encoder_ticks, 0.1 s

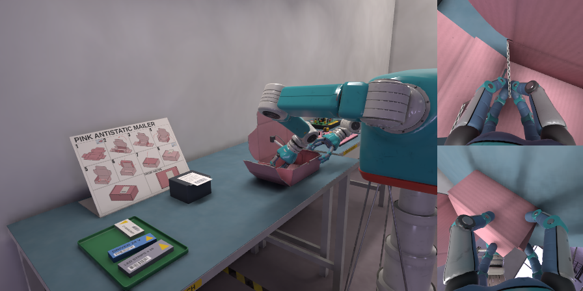R joints 24 57 -42 121 62 -36 -99, 425 -152 866, 42 71 -57, -87 49 -4, 71, tips 0 -42 123, 41 0 123, 0 43 123, -43 0 123. L joints 92 18 -105 92 -126 78 83, 503 60 839, 57 24 -79, 79 -44 44, 1, tips 0 6 122, 10 0 124, 0 -9 122, -7 0 122. Torso joints 437. Base. Camera -168 1027 1282, 69 -67 -27, -71 -71 -5
2322,2702,1566,3427,2752,1637,920,71,0,-42,123,41,0,123,0,43,123,-43,0,123,3090,2257,858,3094,615,2938,2990,1,0,6,122,10,0,124,0,-9,122,-7,0,122,437,0,0,2048

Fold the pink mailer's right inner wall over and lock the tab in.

2334,2654,1573,3454,2610,1514,1044,62,0,-37,122,34,0,122,0,35,122,-35,0,122,3085,2258,856,3090,615,2931,2988,0,-2,-5,116,-1,-2,118,-5,10,109,10,-1,110,436,0,0,2048
